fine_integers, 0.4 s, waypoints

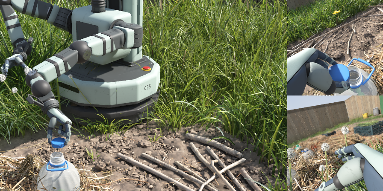R 459 -91 319, 29 90 -33, 96 -27 11, 81, tips 13 -10 103, 18 89 104, 3 90 105, -11 90 102. L 663 395 239, 50 27 -82, 47 -88 -1, 28, tips 12 -12 105, 12 -66 105, 6 -38 52, -9 -37 47. Camera 1558 1480 1013, -72 -57 -40, -63 78 2
45936,-9146,31853,-16668,-13699,-12868,8060,1252,-1033,10330,1775,8897,10428,330,8961,10529,-1055,8988,10218,66260,39498,23907,-27790,-6872,-8652,2789,1187,-1177,10454,1212,-6638,10535,559,-3814,5241,-853,-3663,4653

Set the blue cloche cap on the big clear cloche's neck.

45920,-9165,31875,-16662,-13709,-12883,8060,1251,-1032,10330,1776,8896,10428,329,8961,10529,-1056,8988,10219,68485,40707,23022,-27649,-7117,-8735,1248,1452,-3681,9949,1493,-4307,9975,562,-3816,5233,-851,-3622,4651
